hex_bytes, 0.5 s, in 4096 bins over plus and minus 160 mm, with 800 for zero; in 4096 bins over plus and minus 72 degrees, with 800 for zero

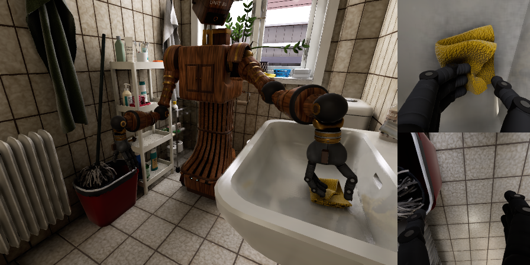R -408 530 952, 0 100 0, 88 0 -48, 126, tips 0 -75 145, 23 74 147, 0 74 147, -23 74 147. L 359 341 467, 8 99 -12, 80 -14 -58, 40, tips 0 57 145, 23 1 140, 0 -1 142, -23 -1 142. Camera 1011, 0 34 94, 100 -1 0

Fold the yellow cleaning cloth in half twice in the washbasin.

8008008008008008000008008008008008008008008008008008008007FE7CB7F061A859813AF2800800800800800800800800800800800800
